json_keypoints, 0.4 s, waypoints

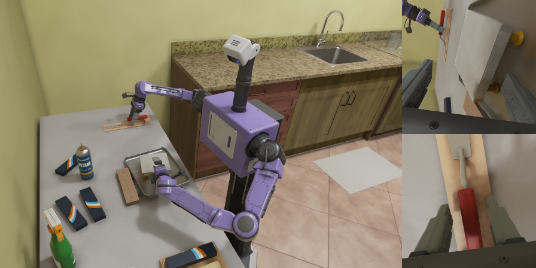R 300 -643 43, 34 -5 -94, -15 -99 0, 48. L 396 -102 93, -24 -90 -35, 4 35 -94, 94. Base. Camera 832 817 987, -49 -67 -56, -84 54 8
{"right": {"points": [258.5, -637.7, 155.4, 304.7, -609.8, 42.9, 294.6, -677.0, 42.7]}, "left": {"points": [424.9, 6.9, 135.2, 397.9, -81.6, 39.9, 393.3, -121.7, 146.5]}, "base": [0.0, 0.0, 0.000]}

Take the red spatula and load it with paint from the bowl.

{"right": {"points": [258.4, -637.9, 155.5, 304.6, -610.0, 43.1, 294.5, -677.2, 42.8]}, "left": {"points": [426.4, 25.5, 136.3, 404.7, -77.8, 55.7, 446.3, -103.9, 158.6]}}
